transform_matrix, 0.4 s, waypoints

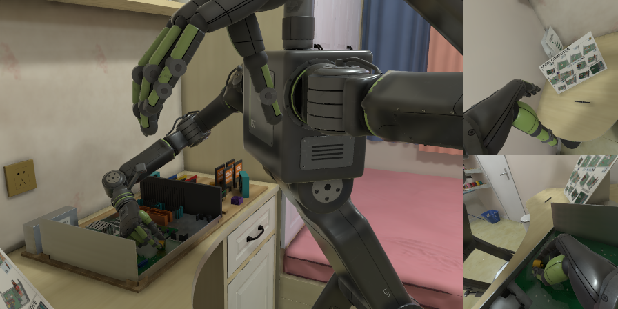R 310 -208 40, -69 25 -68, 35 94 -1, 7, tips 17 32 124, 16 62 126, 6 45 62, -10 43 56, -22 42 51. L 284 429 473, 0 -2 -100, -100 0 0, 96, tips 15 12 123, 21 -106 124, 4 -106 125, -13 -107 122, -28 -104 102. Base. Camera 356 795 531, -23 -94 -25, -97 24 -1
right matrix: -0.630 0.352 -0.692 0.310 0.244 0.936 0.255 -0.208 0.737 -0.008 -0.676 0.040; gripper: 0.007; thumb: 0.017 0.032 0.124; index: 0.016 0.062 0.126; middle: 0.006 0.045 0.062; ring: -0.010 0.043 0.056; little: -0.022 0.042 0.051
left matrix: 0.002 -1.000 0.002 0.284 -1.000 -0.002 -0.017 0.429 0.017 -0.002 -1.000 0.473; gripper: 0.096; thumb: 0.015 0.012 0.123; index: 0.021 -0.106 0.124; middle: 0.004 -0.106 0.125; ring: -0.013 -0.107 0.122; little: -0.028 -0.104 0.102
base: 0.000 0.000 0.000

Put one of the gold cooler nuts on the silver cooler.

right matrix: -0.630 0.353 -0.692 0.309 0.246 0.936 0.253 -0.209 0.736 -0.011 -0.677 0.037; gripper: 0.010; thumb: 0.017 0.029 0.124; index: 0.016 0.066 0.126; middle: 0.006 0.045 0.063; ring: -0.011 0.042 0.057; little: -0.021 0.042 0.051
left matrix: 0.002 -1.000 0.002 0.284 -1.000 -0.002 -0.016 0.429 0.016 -0.002 -1.000 0.474
